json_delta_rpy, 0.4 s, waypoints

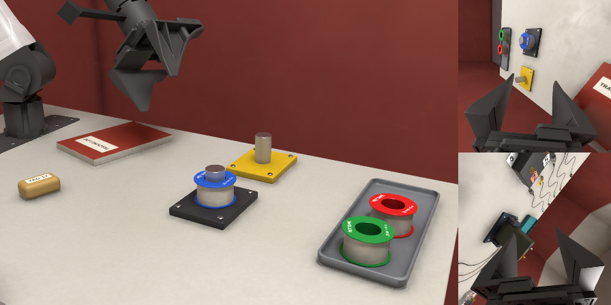R 284 -324 119, 83 19 -52, 23 74 64, 75. L 332 278 112, 68 -29 -67, -68 9 -73, 75. Camera 674 -271 271, -36 86 -37, 92 39 1

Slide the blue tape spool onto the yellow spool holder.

{"left": {"position": {"x": 37.1, "y": -25.5, "z": 3.5}, "rotation": {"roll": 15.0, "pitch": 5.4, "yaw": -18.1}}}
